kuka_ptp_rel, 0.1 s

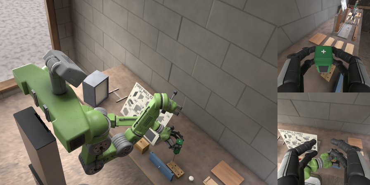R joints 10 -10 96 60 60 -127 124, 597 -229 1322, 70 13 -71, 17 -98 -1, 37, tips 18 -27 147, 18 26 147, -18 27 147, -18 -26 147. L joints -38 26 32 35 46 -44 60, 618 -329 1055, 43 -77 -48, -88 -48 -2, 35, tips 19 25 146, 18 -26 146, -18 -25 145, -18 25 146. Torso joints 827. Base. Camera -277 -795 2340, 53 52 -67, 75 -65 8

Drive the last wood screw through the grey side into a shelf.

R: PTP_REL {A1 0.01, A2 0.06, A3 -0.06, A4 -0.05, A5 -0.02, A6 0.04, A7 -0.03}
R: GRIP(37.7)
L: PTP_REL {A1 0.10, A2 -0.60, A3 1.79, A4 0.47, A5 -0.44, A6 -1.74, A7 1.74}
L: GRIP(19.7)
